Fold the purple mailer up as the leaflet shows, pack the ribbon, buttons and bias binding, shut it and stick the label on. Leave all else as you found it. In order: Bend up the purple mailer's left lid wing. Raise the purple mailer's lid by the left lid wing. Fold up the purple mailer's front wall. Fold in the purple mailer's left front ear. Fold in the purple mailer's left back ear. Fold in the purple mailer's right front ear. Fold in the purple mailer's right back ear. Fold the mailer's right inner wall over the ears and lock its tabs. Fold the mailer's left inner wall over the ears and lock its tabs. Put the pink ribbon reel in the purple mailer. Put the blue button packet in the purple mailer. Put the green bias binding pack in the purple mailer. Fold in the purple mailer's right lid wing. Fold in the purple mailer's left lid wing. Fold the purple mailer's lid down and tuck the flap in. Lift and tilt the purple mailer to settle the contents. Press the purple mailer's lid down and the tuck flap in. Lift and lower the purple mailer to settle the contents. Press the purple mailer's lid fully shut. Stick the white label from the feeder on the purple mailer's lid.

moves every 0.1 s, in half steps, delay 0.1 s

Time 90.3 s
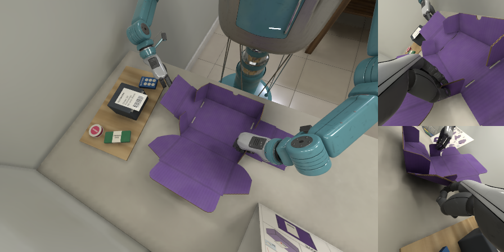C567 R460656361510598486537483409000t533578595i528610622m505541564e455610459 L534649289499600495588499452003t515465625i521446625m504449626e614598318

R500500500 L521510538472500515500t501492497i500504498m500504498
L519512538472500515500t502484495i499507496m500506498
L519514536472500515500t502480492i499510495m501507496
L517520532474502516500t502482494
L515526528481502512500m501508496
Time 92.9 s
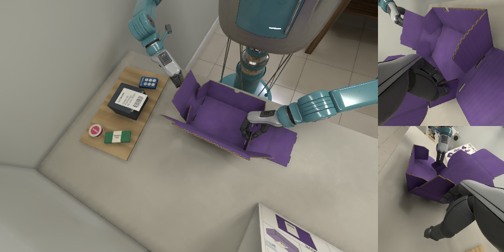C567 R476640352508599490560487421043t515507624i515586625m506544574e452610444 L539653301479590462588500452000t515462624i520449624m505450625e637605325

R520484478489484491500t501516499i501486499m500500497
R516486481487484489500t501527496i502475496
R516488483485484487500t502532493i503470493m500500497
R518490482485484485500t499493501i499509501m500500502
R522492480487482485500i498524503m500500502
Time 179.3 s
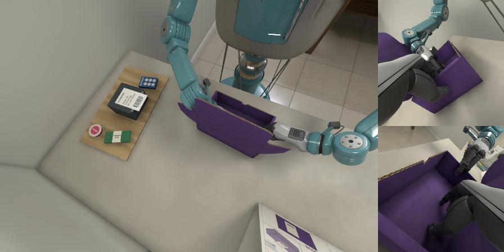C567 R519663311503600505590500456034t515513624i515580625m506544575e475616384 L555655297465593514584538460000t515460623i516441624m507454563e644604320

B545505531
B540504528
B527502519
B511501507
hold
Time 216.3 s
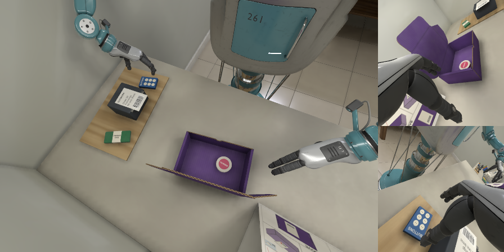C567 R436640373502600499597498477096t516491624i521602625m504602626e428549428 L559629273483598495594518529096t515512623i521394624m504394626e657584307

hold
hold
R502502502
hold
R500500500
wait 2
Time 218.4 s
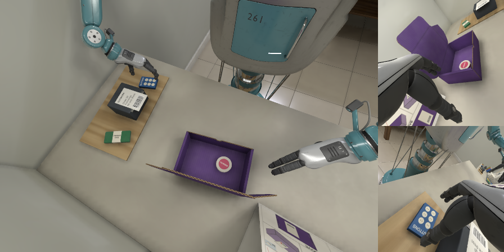C567 R436652373502600500598498482096t516491624i521602625m504602626e427564427 L559629273483598495594518529096t515512623i521394624m504394626e657584307

R502536500
R500530502
R500528500
R500516500
R500504500
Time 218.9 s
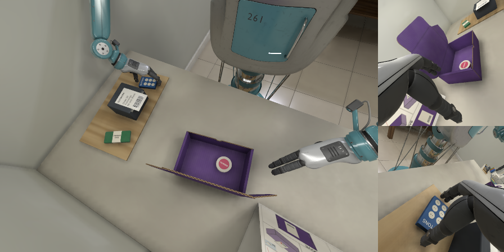C567 R437662373502600500599498483096t516491624i521602625m504602626e427572427 L559629273483598495594518529096t515512623i521394624m504394626e657584307

hold
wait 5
R498500500
hold
hold
hold
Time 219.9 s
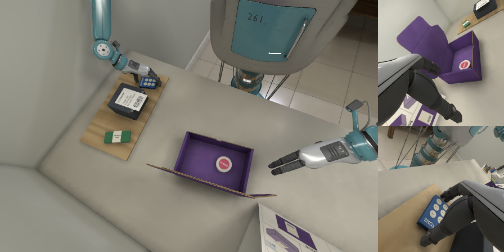C567 R436662373502600499599498483096t516491624i521602625m504602626e427572427 L559629273483598495594518529096t515512623i521394624m504394626e657584307

hold
Rt500501501i500501500
Rt500507501i500497500m500496500
Ri500497500
Rt500505500
Ri500502499m500496500
Rm500496500
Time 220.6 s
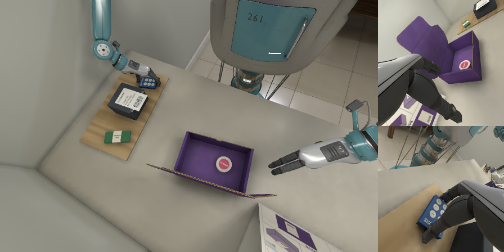C567 R436662373502600499599498483085t516497625i521596627m504598626e427572427 L559629273483598495594518529096t515512623i521394624m504394626e657584307

Rt500497500i500508498
Rt499494499m500496500
Rm500496500
Rm500496500
Rt500499500m500496500
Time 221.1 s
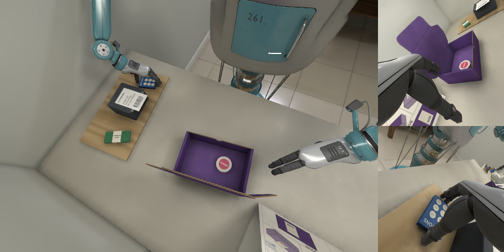C567 R436662373502600499599498483090t515492624i521603625m504592626e427572427 L559629273483598495594518529096t515512623i521394624m504394626e657584307

Rm500495500
Rm500495500
Rm500495500
Rm500495500
Rm500495499
Rt500505501i500498500m500499499
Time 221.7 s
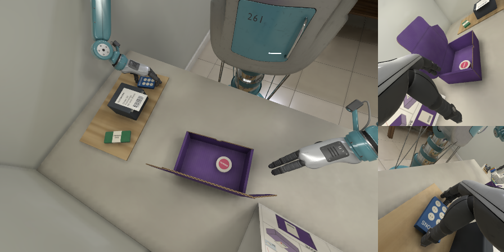C567 R436662373502600499599498483088t515491624i521603625m504584626e427572427 L559629273483598495594518529096t515512623i521394624m504394626e657584307

Rt500510502i500496501
Rt500514503i500494502m500499500
Rt500510502m500496499
Ri500495501m500492499
Rt499506501
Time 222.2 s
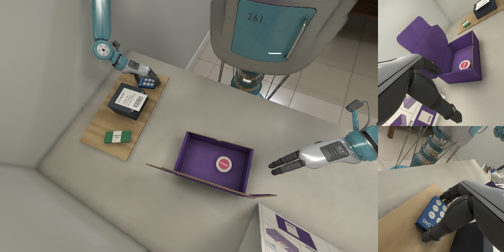C567 R436662373502600499599498483080t515497625i521596627m504587625e427572427 L559629273483598495594518529096t515512623i521394624m504394626e657584307

hold
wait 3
R502472500
R502440500
R500414500
R502406496500502498500
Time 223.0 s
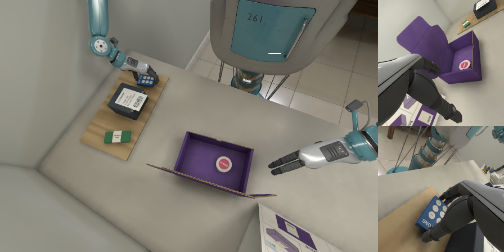C567 R436653373501600500599498483079t515497625i521595627m504587625e427561427 L559629273483598495594518529096t515512623i521394624m504394626e657584307

R516418475
R533442451500504498500
R547470430
R554490417500504500500
R556500413500506500500e504646476
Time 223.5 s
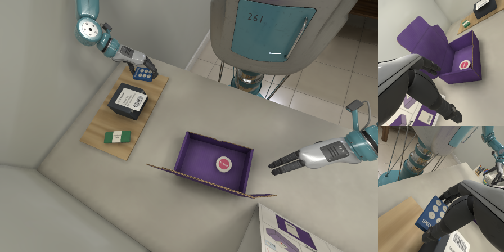C567 R444637361502600500598498481079t515497625i521595627m504587625e427567426 L559629273483598495594518529096t515512623i521394624m504394626e657584307

R557500411500508500500e511630451
R559498411500508500500t498506501m500492500
R561498411500506500500
R559498411500506500500
R555500411
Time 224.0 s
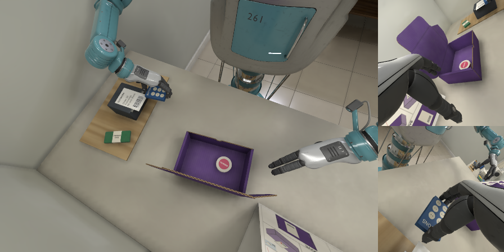C567 R460637338502600500597498475080t514496625i521595627m504587626e431594408 L559629273483598495594518529096t515512623i521394624m504394626e657584307

R547500408498504500500
R539500403
R533500403
R532500401
R531500403500504500500
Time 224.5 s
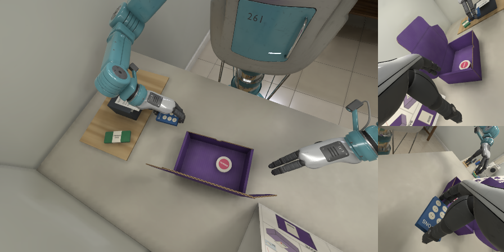C567 R471637312502600500596498473080t514496625i521595627m504587626e440602381 L559629273483598495594518529096t515512623i521394624m504394626e657584307

R533500409500508500500
R533500431498520500500
R532500455498532500500
R529502475498536500500
R528502483498536500500
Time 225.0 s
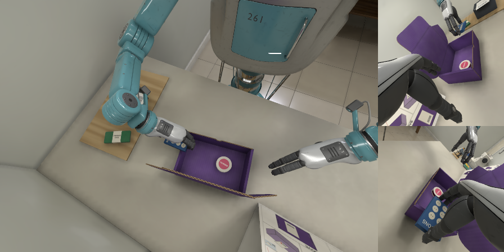C567 R479637293502600500590498456080t514496625i521595627m504587626e447603370 L559629273483598495594518529096t515512623i521394624m504394626e657584307

R528502485498538500500
R526502484498538500500
R526502484500536500500
R526502484500536500500
R526502484500538500500
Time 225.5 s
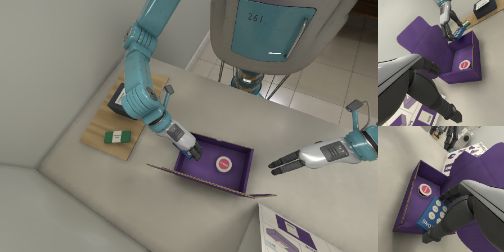C567 R486638288502600499570498429080t514496625i521595627m504587626e449607371 L559629273483598495594518529096t515512623i521394624m504394626e657584307

R525502486500538500500
R528500485500536500500
R528500485500536500500
R528502485500536500500
R525506486500534500500
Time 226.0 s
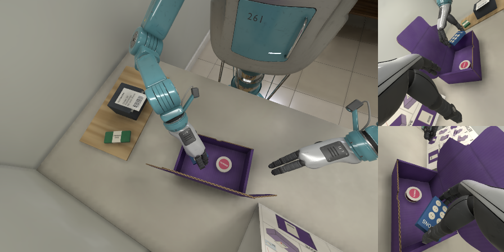C567 R493638284501600498542498409080t514496625i521595627m504587626e454611369 L559629273483598495594518529096t515512623i521394624m504394626e657584307

R515526489500522500500
R505550494
R498564498
R498566500
R500564500
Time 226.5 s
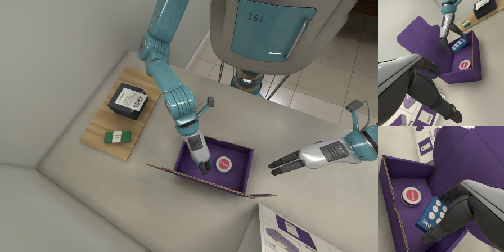C567 R496649282501600498529498404080t514496625i521595627m504587626e459616371 L559629273483598495594518529096t515512623i521394624m504394626e657584307

R500560500e507512511
R500544500
R500526500
R502518500
R500514500
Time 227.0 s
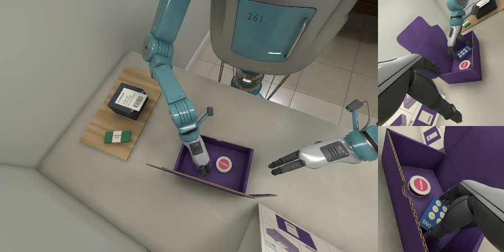C567 R496661282501600498529498404080t514496625i521595627m504587626e460618372 L559629273483598495594518529096t515512623i521394624m504394626e657584307

R500508502
R500504502
hold
hold
hold
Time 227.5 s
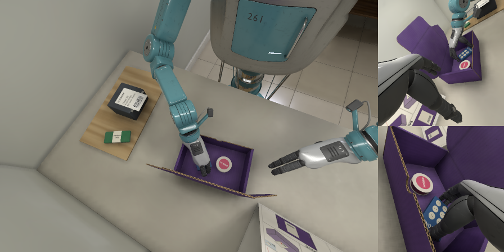C567 R496663282501600498529498404080t514496625i521595627m504587626e461618373 L559629273483598495594518529096t515512623i521394624m504394626e657584307

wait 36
R500496498t500505500m500494499
R500492498t500502500m500497500
R500486500t500499500m500501500
R500480502i500501500
R500462500t500499500i500502500m500502500
R500444500t500499500i500503500m500502500
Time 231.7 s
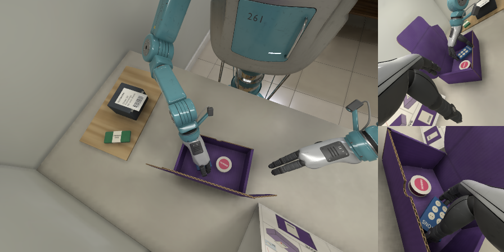C567 R496659282501600498530498404083t514494625i521596627m504588626e460617372 L559629273483598495594518529096t515512623i521394624m504394626e657584307

R500434500t500497499i500504499m500504500
R500434502t500496499i500505499m500510500
R500436502t501496499m500514500
R493440505t501498499m500512499
R462460522500504500500t501500500i500503499
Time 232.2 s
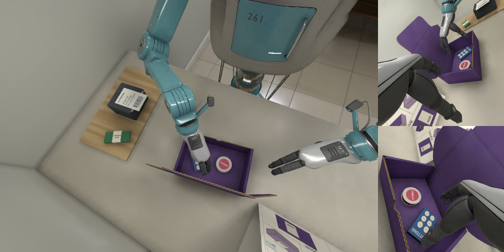C567 R496642283501600498529498404096t515490624i521601626m504600626e456612369 L559629273483598495594518529096t515512623i521394624m504394626e657584307

R428482543500508500500
R411494554500510500500
R407494551500510500500
R404496541500510500500
R398500533502508500500
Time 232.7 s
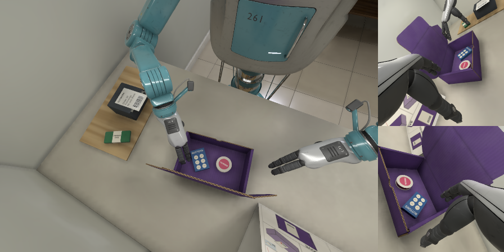C567 R476637294500600497522497402096t515490624i521604625m504604625e443609385 L559629273483598495594518529096t515512623i521394624m504394626e657584307

R397502526502508500500
R395502522500510500500
R396504520500510500500
R396506520500510500500
R396508520500510500500
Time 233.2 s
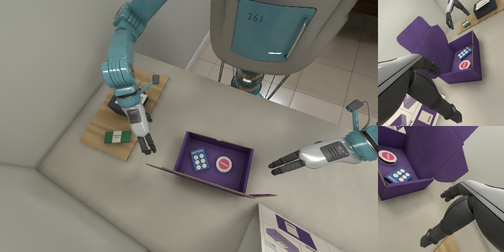C567 R448637301501600498514498401096t515490624i521604625m504604625e436602397 L559629273483598495594518529096t515512623i521394624m504394626e657584307

R396508518500510500500
R396508518500510502500
R396508518500510502500
R396508518500510500500
R404508517500508500500
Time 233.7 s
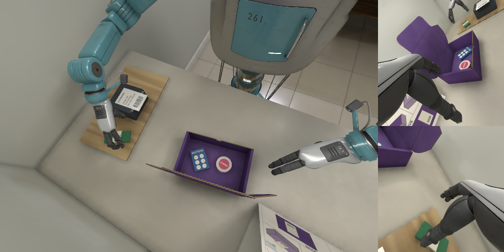C567 R420640306500600497505497400096t515490624i521604625m504604625e433598400 L559629273483598495594518529096t515512623i521394624m504394626e657584307

R441504510
R480502504
hold
hold
hold
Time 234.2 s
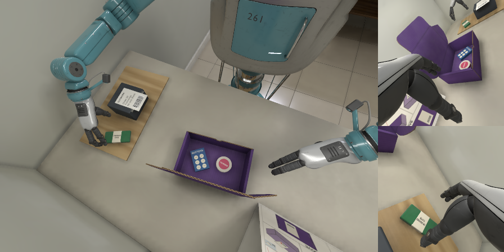C567 R409640308500600497502497400096t515490624i521604625m504604625e432597400 L559629273483598495594518529096t515512623i521394624m504394626e657584307

hold
hold
hold
R500500500500502500500
hold
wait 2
